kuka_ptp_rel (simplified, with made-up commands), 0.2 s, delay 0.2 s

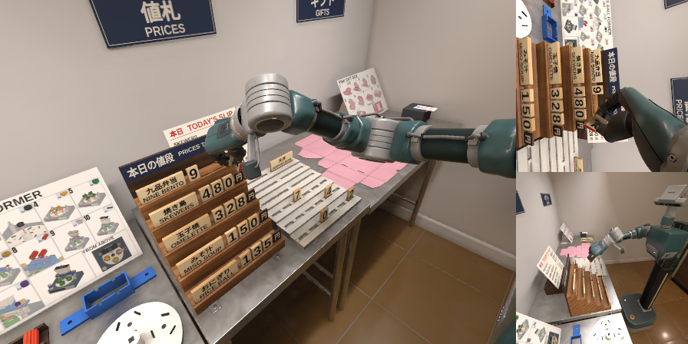R joints 71 12 -60 105 24 -100 13, 584 52 246, 41 -42 -81, 76 65 5, 3, tips 15 38 123, 23 56 125, 5 56 124, -10 43 56, -22 42 51. Torso joints 689. Base. Camera 152 292 519, 68 -49 -54, -63 -77 -9

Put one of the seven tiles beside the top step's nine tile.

PTP_REL {A1 -0.80, A2 -1.45, A3 2.17, A4 -3.43, A5 -1.84, A6 1.10, A7 5.12}
GRIP(0.0)
